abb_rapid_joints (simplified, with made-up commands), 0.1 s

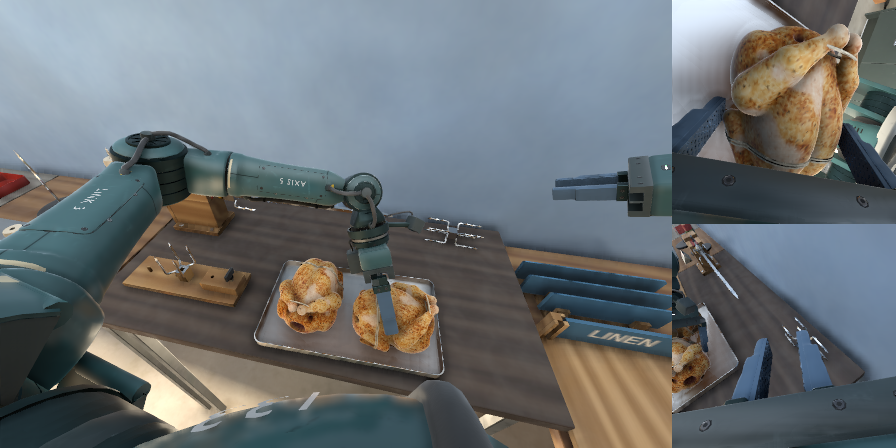R joints 57 44 -31 78 -73 76 -51, 585 -211 227, 30 84 -46, 94 -34 0, 26. L joints 85 32 -100 99 -61 69 -12, 365 28 57, -42 -39 -82, -81 -24 53, 110. Torso joints 389. Base. Camera 108 29 474, 70 25 -67, 34 -94 0
T_ROB_R: MoveAbsJ [57.1,44.0,-31.4,78.1,-73.2,75.6,-50.6], v10, fine, tool0;
T_ROB_R: g_MoveTo 26.0;
T_ROB_L: MoveAbsJ [85.4,31.6,-99.7,98.6,-60.9,68.7,-11.5], v10, fine, tool0;
T_ROB_L: g_MoveTo 110.0;
Set_torso [389.2];
Set_base [0.0,0.0,0.0];

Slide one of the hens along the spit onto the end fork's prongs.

T_ROB_L: MoveAbsJ [85.3,31.6,-99.7,98.6,-61.0,68.7,-11.5], v30, fine, tool0;
T_ROB_L: g_MoveTo 90.0;
